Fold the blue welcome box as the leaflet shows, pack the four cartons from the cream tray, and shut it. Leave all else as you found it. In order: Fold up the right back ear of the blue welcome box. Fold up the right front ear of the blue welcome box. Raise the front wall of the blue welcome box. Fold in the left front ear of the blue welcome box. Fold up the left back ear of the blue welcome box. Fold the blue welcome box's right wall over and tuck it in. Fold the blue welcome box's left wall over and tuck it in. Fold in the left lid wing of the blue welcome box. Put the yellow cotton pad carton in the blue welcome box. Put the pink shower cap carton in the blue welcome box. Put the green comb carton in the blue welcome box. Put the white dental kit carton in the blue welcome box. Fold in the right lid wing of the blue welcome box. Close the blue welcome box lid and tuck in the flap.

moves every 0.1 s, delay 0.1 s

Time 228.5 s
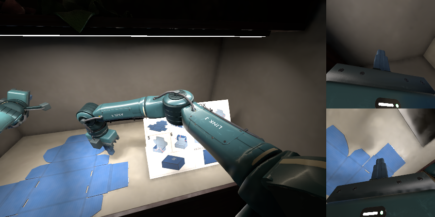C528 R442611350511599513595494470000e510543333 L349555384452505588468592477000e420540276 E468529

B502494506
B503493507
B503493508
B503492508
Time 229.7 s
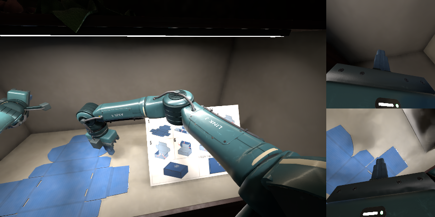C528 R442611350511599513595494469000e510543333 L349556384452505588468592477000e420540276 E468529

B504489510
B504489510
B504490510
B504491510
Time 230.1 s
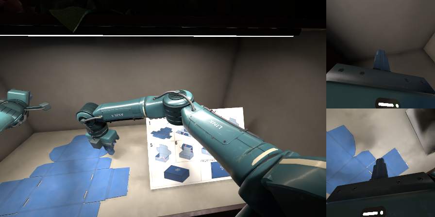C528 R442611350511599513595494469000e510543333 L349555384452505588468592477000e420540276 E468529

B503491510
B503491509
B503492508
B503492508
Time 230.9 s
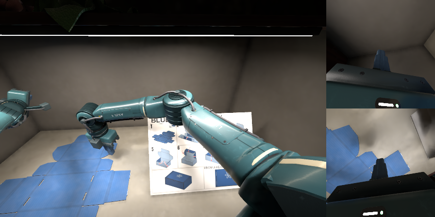C528 R442611350511599513595494469000e510543332 L349555384452505588468592477000e420540276 E468529

B501496504
B501497503
B501497502
hold
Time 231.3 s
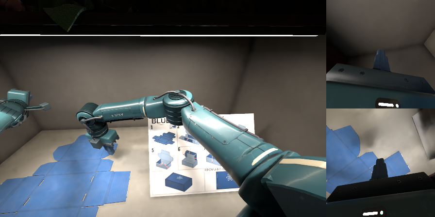C528 R442611350511599513595494469000e510543332 L349555384452505588468592477000e420540276 E468529

hold
hold
hold
hold
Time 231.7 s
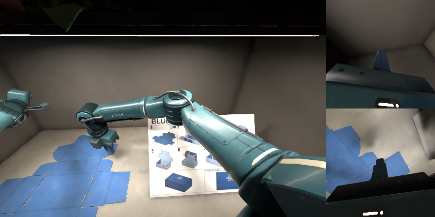C528 R442611350511599513595494469000e510543332 L349556384452505588468592477000e420540276 E468529

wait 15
E503501
E519506
E548515
E582526
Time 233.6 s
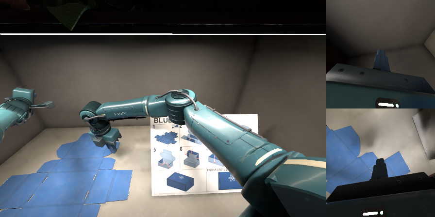C530 R451610353512599512593494463000e517543331 L360555394459505591467592479000e423539281 E472530

E609535
E622540
E618538
E595531
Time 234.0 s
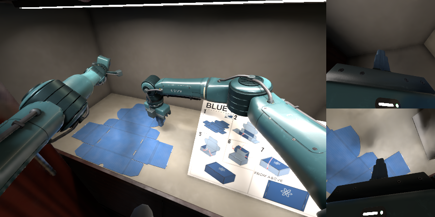C538 R513607362516599506566494425000e562539312 L451552439505505600461592497000e455536311 E500539

E560519
hold
hold
hold
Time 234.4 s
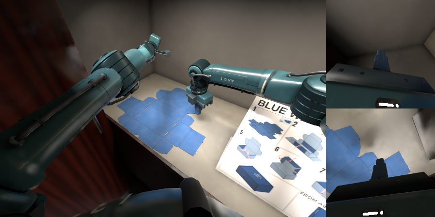C542 R540606357517599502549494413000e578538298 L495551445525505597461592505000e473535318 E511542

hold
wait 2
L500500500506501522500
L500500500511502544500
L501500500513503553500
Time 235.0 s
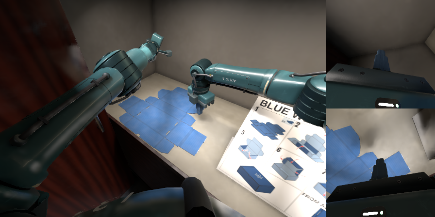C542 R540606357517599502549494413000e578538298 L495551445525505597443582510000e475537318 E512542

L499499500514503554500
L500500500514503553500
L500500500514503554500
L500499500514503554500
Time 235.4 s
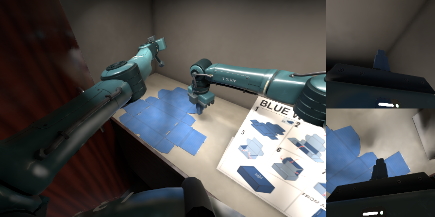C542 R540606357517599502549494413000e578538298 L495551445525505597404514524000e476542317 E512542

L500499500514503554500
L500499500513503553500
L499500500513503553500
L499499500514503553500
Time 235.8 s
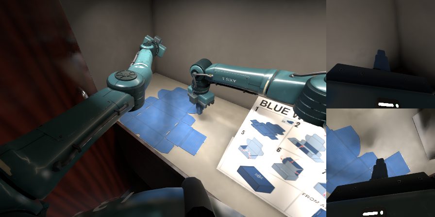C542 R540606357517599502549494413000e578538298 L495550445525506597426436523000e476547317 E512542

L500499500514503553500
L500499500514503554500
L500500500514503554500
L500499500514503552500
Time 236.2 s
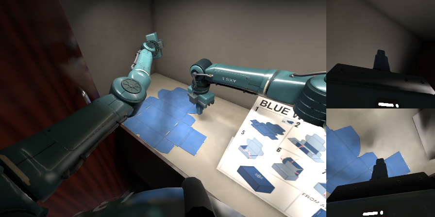C542 R540606357517599502549494413000e578538298 L495550445525505597496400507000e474553317 E512542

L500499500513503552500
L501499500513503554500
L501499500514503553500
L501500500514503553500
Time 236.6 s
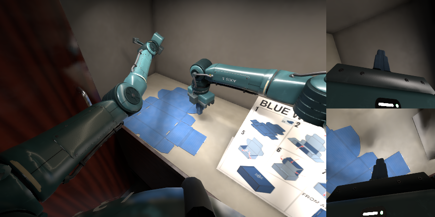C542 R540606357517599502549494413000e578538298 L495550445525506597567427487000e469556318 E512542

L500500500514503554500
L500500500514503554500
L501500500513503553500
L501499500513503553500
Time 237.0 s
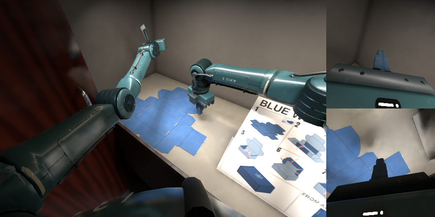C542 R540606357517599502549494413000e578538298 L495551445525505597597500475000e464558320 E512542

L501499500514503553500
L500500500514503554500
L500500500513503553500
L501499500513503554500
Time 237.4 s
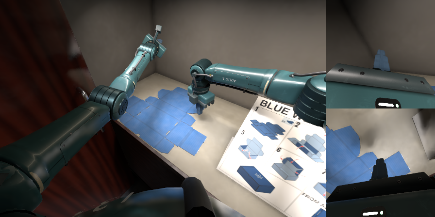C542 R540606357517599502549494413000e578538298 L495551445525505597565573479000e458557321 E512542

L501500500514503553500
L501501500514503554500
L500501500513503553500
L501499499513503553500
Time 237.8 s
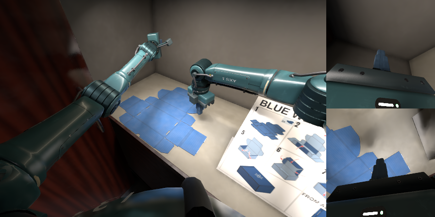C542 R540606357517599502549494413000e578538298 L495550445525505597492600497000e454554322 E512542

L501501499514504554500
L500500500514504553500
L500501500513503553500e495492502
L501500500514503554500
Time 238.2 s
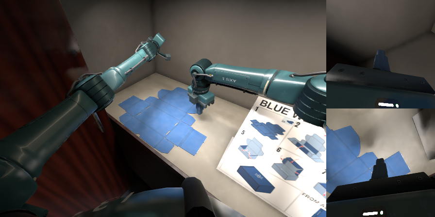C542 R540606357517599502549494413000e578538298 L495550445525505597424563517000e450551324 E512542

L502501500514503553500
L500500500514503553500
L500500500514503554500
L499500500514503554500
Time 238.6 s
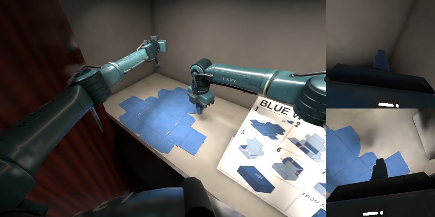C542 R540606357517599502549494413000e578538298 L495550445525505597404487526000e449546324 E512542

L500501500514503554500
L500501500513503554500
L501501500513503553500
L501500500513503553500
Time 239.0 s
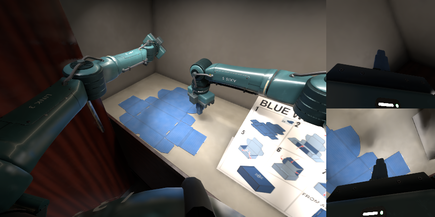C542 R540606357517599502549494413000e578538298 L495550445525505597445419519000e450540324 E512542

L500501499514503554500
L499500500514503553500
L499502500513503550500
L501501500508502532500
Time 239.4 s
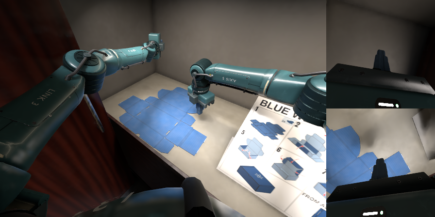C542 R540606357517599502549494413000e578538298 L495550445525505597520402500000e452535324 E512542

L500500500
L500500500500500501500
hold
L501503499499500500540
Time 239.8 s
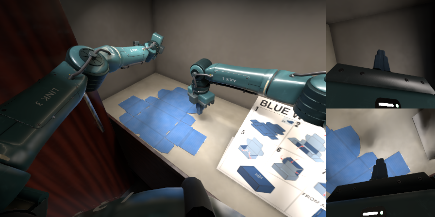C542 R540606357517599502549494413000e578538298 L495550445525505597538408495000e452535324 E512542

L507513496494505498540
L513523492488509496540
L515530489485511495540
L515530487485511495540
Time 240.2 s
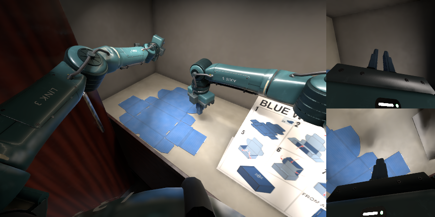C542 R540606357517599502549494413000e578538298 L499557443534515593535406502025e451535324 E512542

L513530485484510495540
L512529483484510496540e495502502
L511528482484509496538e493505501
L509530480482509496500e493506500
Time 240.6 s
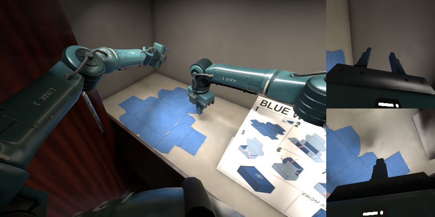C542 R540606357517599502549494413000e578538298 L504569436549532581530407519061e448536324 E512542

L508528478483509497500e493505501
L507527476483509499500
L504528474483508501500
L501529472483508502500
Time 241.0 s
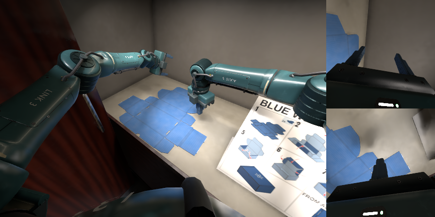C542 R540605357517599502549494413000e578538298 L508582427559549564531413538085e446537324 E512542

L499530470483509504500
L496528470483508505500e493505501
L493527470482507505500
L491526469482506506500
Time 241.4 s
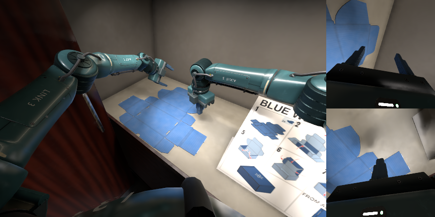C542 R540606357517599502549494413000e578538298 L506594414562566543541427554085e443538325 E512542

L489525468482506507500
Re501500500 L487523468483505507500e494504500
L484521468483504507500
L482520467482504508500
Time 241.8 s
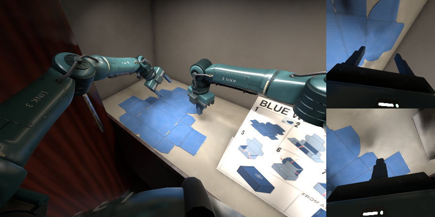C542 R540606357517599502549494413000e578539298 L501605401557580519552447567085e440540325 E512542

L481518467482504508500
R501501500e500499500 L480516468483503509500e495506500
R501508501e500504501 L478515469483503510500e494506500
R502516502 L477512469483502510500
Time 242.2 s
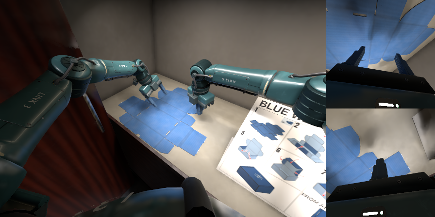C542 R540606357517599502549494413000e578538298 L493611387547588495560472575085e438540325 E512542

R503521503 L476509469484502510500
R504521502500499500500e499508500 L477508471485501510500e495504499
R502513501e500507500 L485504482490501507500e498505499
R501504501 L495502493
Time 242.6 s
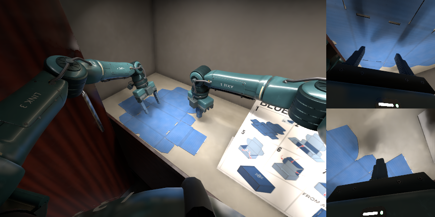C542 R542614358517599502550494413000e577542298 L483615375534591474563498577085e436541324 E512542

hold
hold
hold
hold
R500512500 L499512499
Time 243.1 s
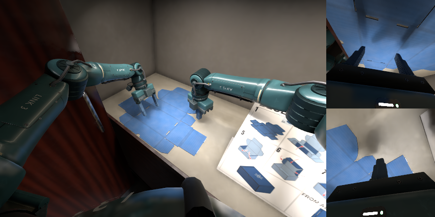C542 R542615358517599502550494413000e577543298 L483616374533591473564500577085e436542324 E512542

R500524499 L498524498
R500529499 L498527498
R500524500 L499521499
R499518500 L500517500
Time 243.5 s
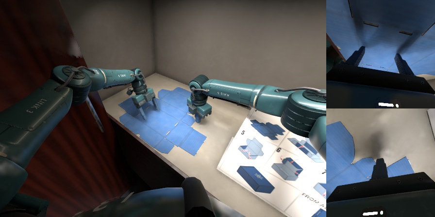C542 R542624358517599502549493413000e575549298 L482625374533590473564500577085e438548324 E512542

R499513500 L500519500
R500508502 L500520500
hold
hold
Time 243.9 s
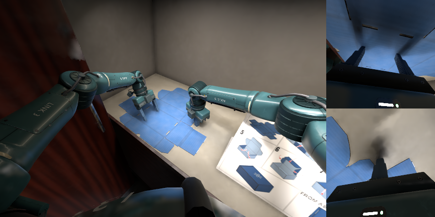C542 R541628358517599503550494413000e574551300 L482625375533590473564500577085e440550325 E512542

R498504504
R495502505
R492501508
R492501508
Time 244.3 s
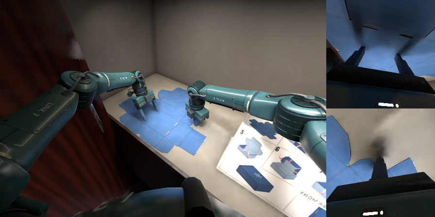C542 R540627359517599503550494413000e572551300 L482625375533590473564500577085e440550325 E512542

R495497506
R496492505
R495486507500500501500
R492482509502501503500
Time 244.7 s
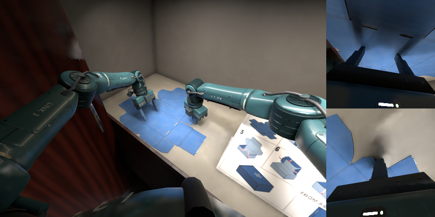C542 R539624360517598502549493413000e571549300 L482625375533590473564500577085e439550325 E512542

R487481513504503506500
R482482517507505508500 L500520499
R475488522509507511500
R471497525510508512500
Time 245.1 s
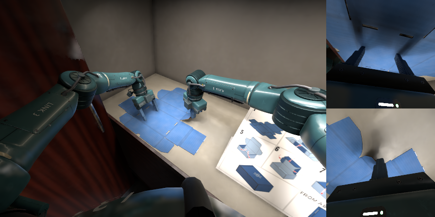C542 R533615365508599510543506410000e571546301 L482625376533591473563500577085e440550326 E512542

R471508525509508513500
R475510524509508513500
R479516522508507512500
R482520519506506509500
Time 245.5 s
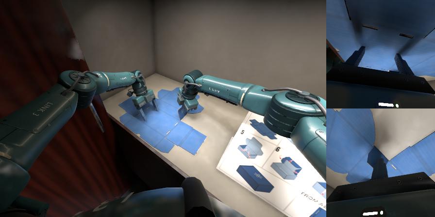C542 R522619374492597522530524408000e567551301 L482625375533590473564500577085e439550325 E512542

R487520514504503506500
R491517510
R496511506
R498506504
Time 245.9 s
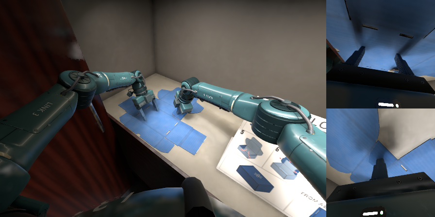C542 R518625377487596526527529408000e562555301 L482625375533590473563500577085e439550325 E512542

hold
hold
hold
R501499501499501500500
R506483495497501498500
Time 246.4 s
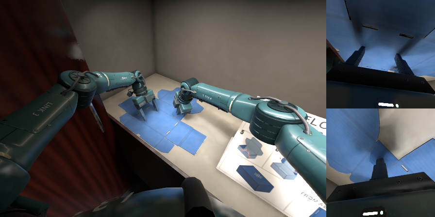C542 R518625377487596526527529408000e563555301 L482625375533590473563500577085e439550325 E512542

R511467486495501496500
R512463474493501494500
R509470463492501494500
R501486455491500495500
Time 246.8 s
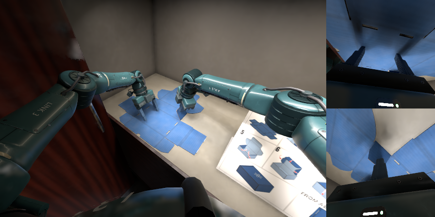C542 R522612369494598520527521406000e573545300 L482625375533590473563500577085e439550325 E512542

R492500450491500496500
R486508448491501496500
R484510449492501496500
R484512449492500496500
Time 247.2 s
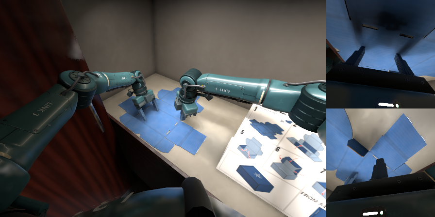C542 R518611347499600509527509404000e579543299 L482625375533590473563500577085e439550325 E512542

R484513450491500497500
R485514453492501497500
R487518459493500497500
R491526474495500498500
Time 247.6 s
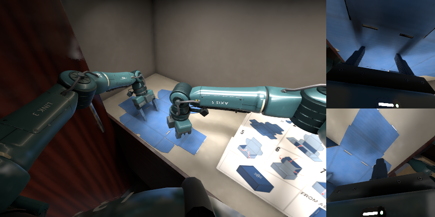C542 R512616325504600499526498404000e578545299 L482625375533590473563500577085e439550325 E512542

R496532490e493513501
R499529499
R500518502499500500500
R500509502
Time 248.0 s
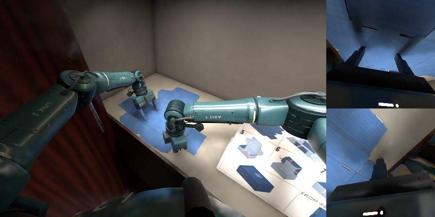C542 R510626320505600496526495404000e576550299 L482625375533590473563500577085e439549325 E512542

hold
hold
R497502504
R495501506500499500500
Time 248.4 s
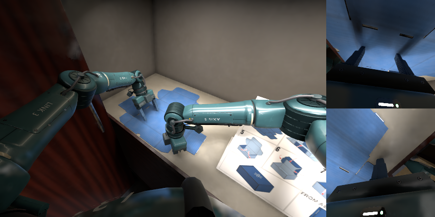C542 R510627320506600496526495404000e575550299 L482625375533590473563500577085e439550325 E512542

R493501507
R494500507
R496496506
R496490506
